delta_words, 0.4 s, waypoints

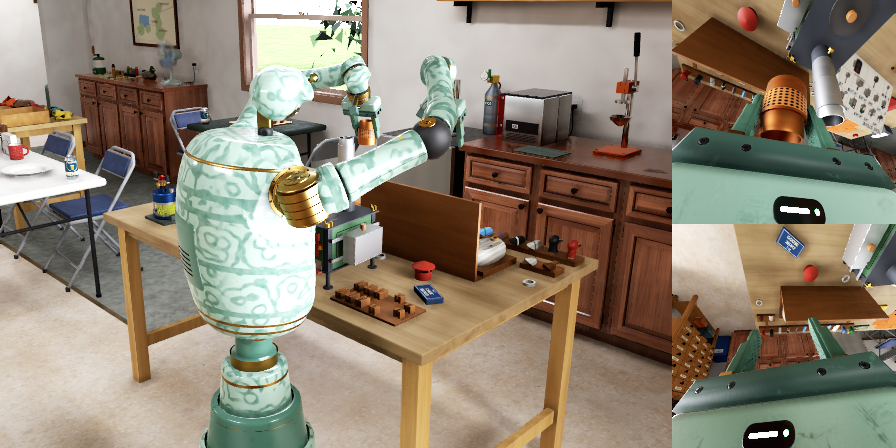R 300 368 1867, 20 91 37, -87 0 50, 66. L 96 395 2125, 20 91 37, -88 0 48, 55. Base. Camera 872, 0 31 95, 100 0 0

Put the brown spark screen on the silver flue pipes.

R right 0 tipaway 0 L left 46 up 26 away 91 tipaway 1 ccw 15 close 10 B500500500
